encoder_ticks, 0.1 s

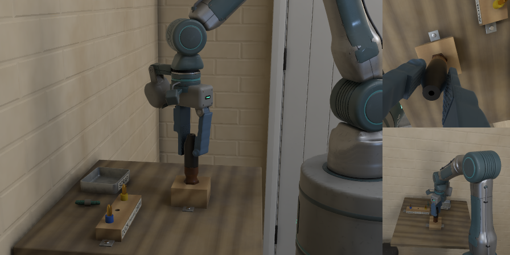R joints -42 15 116 0 49 145, 364 304 120, 0 0 -100, 97 -23 -1, 30. Torso joints 126. Camera -118 1258 449, 43 -87 -25, -90 -44 0
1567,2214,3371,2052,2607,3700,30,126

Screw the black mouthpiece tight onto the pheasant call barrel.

1571,2207,3382,2052,2602,3941,1,126
